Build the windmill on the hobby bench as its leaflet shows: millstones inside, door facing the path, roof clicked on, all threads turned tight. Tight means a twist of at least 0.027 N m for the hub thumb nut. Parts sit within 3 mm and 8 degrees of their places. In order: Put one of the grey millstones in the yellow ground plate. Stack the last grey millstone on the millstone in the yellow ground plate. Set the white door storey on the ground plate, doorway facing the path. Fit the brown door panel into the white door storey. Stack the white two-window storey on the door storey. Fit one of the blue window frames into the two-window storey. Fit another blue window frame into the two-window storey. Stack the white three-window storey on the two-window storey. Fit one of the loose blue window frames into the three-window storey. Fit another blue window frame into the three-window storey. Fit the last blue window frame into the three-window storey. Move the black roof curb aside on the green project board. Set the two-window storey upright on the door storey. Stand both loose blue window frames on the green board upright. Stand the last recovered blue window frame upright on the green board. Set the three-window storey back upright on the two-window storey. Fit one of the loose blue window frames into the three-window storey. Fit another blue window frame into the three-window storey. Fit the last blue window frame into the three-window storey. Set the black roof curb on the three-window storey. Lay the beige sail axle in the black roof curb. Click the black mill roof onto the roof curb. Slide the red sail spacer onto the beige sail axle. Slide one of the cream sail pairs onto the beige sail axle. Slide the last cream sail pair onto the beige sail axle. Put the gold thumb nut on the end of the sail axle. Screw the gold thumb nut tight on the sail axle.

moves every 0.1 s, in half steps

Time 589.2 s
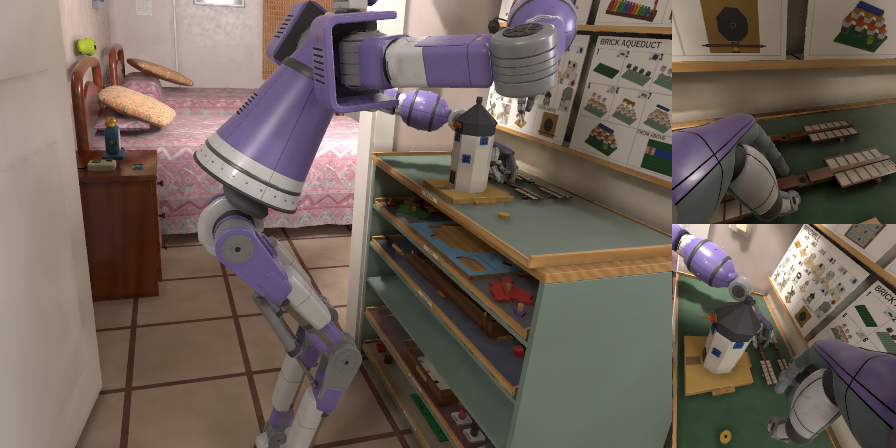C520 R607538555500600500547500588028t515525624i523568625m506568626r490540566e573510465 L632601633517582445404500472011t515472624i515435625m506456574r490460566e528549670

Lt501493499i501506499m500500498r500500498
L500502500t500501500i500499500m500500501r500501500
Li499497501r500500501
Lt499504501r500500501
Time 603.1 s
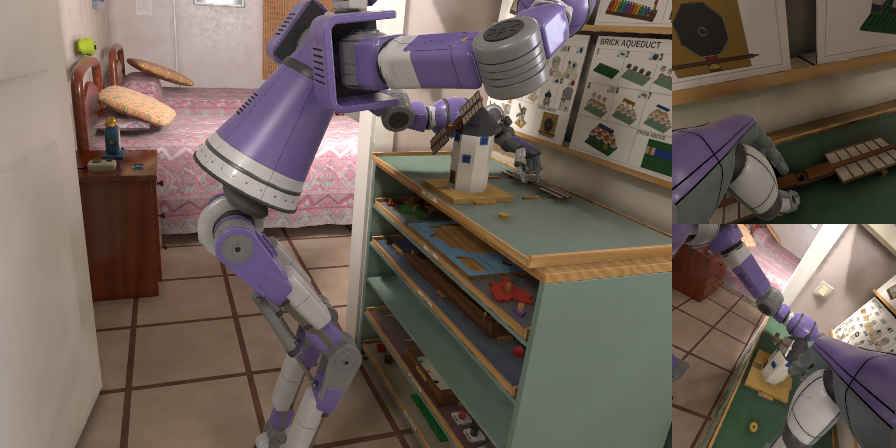C520 R595522535500600500488500599072t515488623i515605624m506544575r490540566e566509458 L651602638513589456404500471011t515472624i515435625m506456574r490460566e547557642

Lt500495500i500504500
hold
Lt500496500i500504500
Lt500497500i500504500
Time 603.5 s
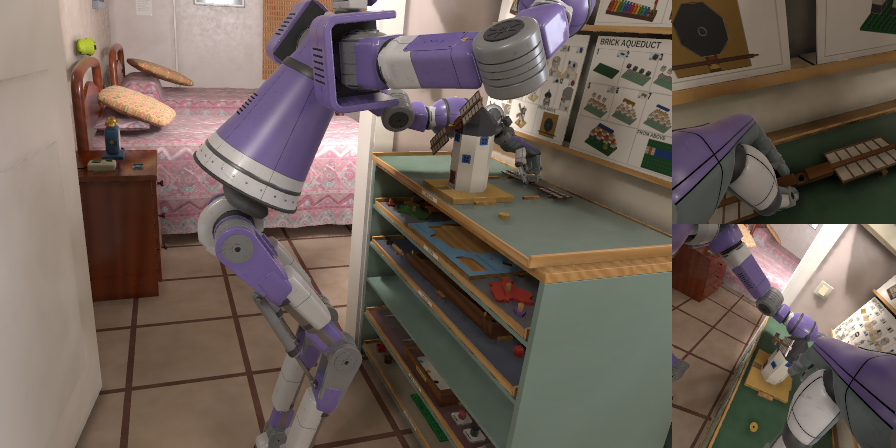C520 R595522535500600500488500599072t515488623i515605624m506544574r490540566e566509458 L651602638513589456404500471005t515467624i515439625m506456574r490460566e547557642

Lt500497500i500504500
Lt500501500i500501500
Lt501496499i501504499m500500499r500500499
Lt501491497i502508497m500500497r500500497
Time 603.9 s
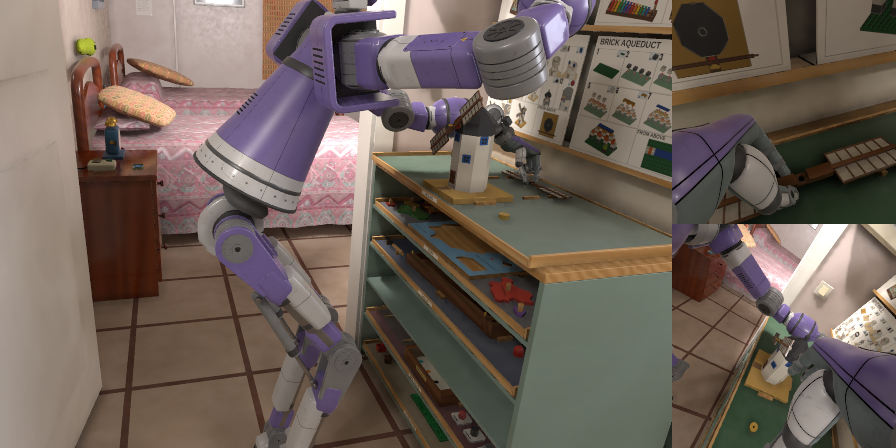C520 R595522535500600500488500599072t515488623i515605624m506544574r490540566e566509458 L651602638513589456404500471003t515467624i516440625m506456574r490460566e547557642

Lt501490497
L500496500t500490497i501509497m500500497r500500497
L498480502m500500497r500500497
L491462507t501491497m500500497
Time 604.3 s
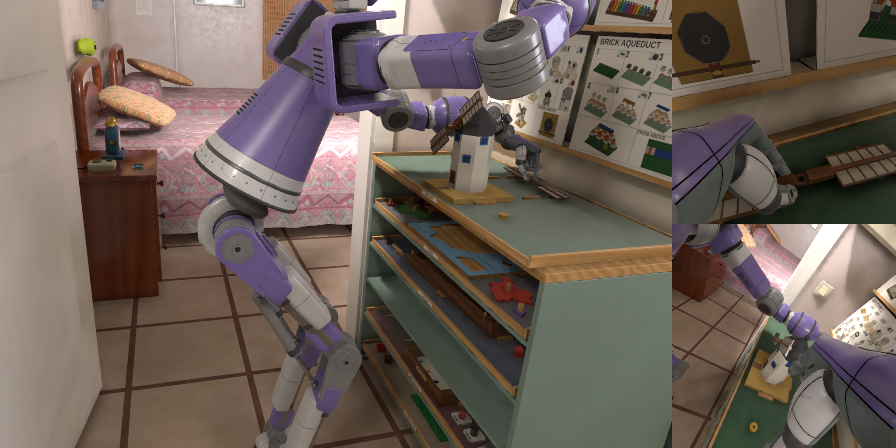C520 R595522535500600500488500599072t515488623i515605624m506544574r490540566e566509458 L651599639513589457404500471002t515465624i516441625m507456570r490460562e547557643

L470454521m500500497r500500497
L447456536
L427460551m500500497r500499497
L418464557
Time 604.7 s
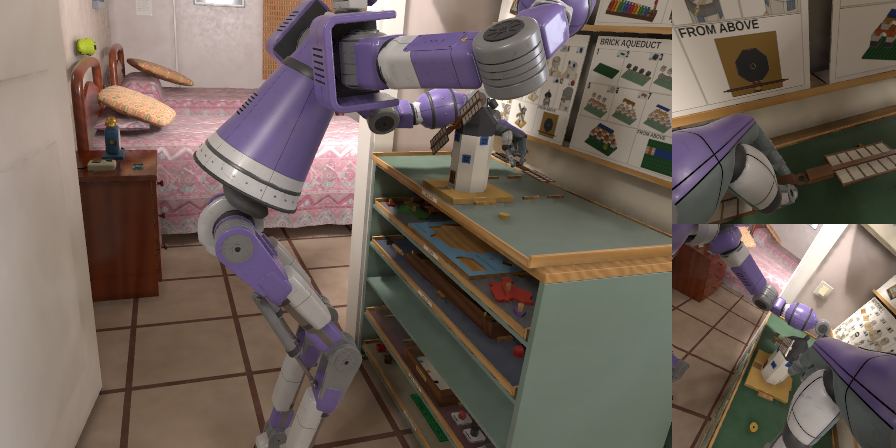C520 R595522535500600500488500599072t515488623i515605624m506544574r490540566e566509458 L639590647514589457404501471002t515465624i516441625m507456567r490459559e538561651

L420472556
L433478548t501491498m500500497r500499498
L461488528
L484494512
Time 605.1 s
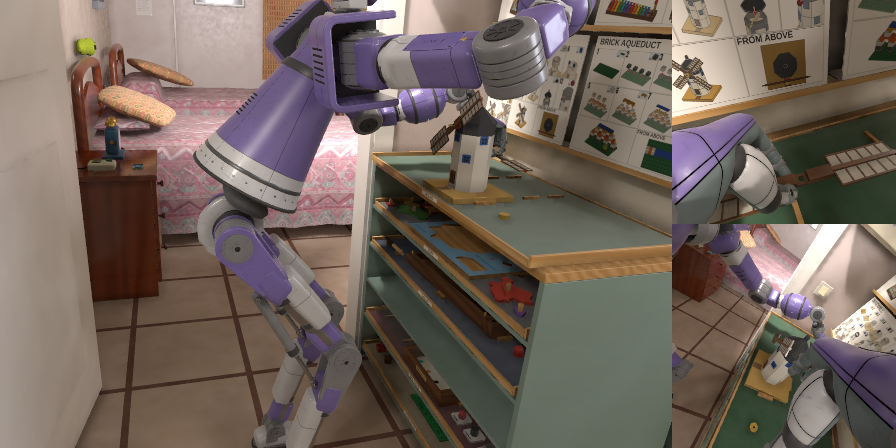C520 R595522535500600500488500599072t515488623i515605624m506544574r490540566e566509458 L628586655514589457404501471002t515465624i516441625m507456564r490458557e527564660

hold
hold
B499501500
B496504500
B489510500
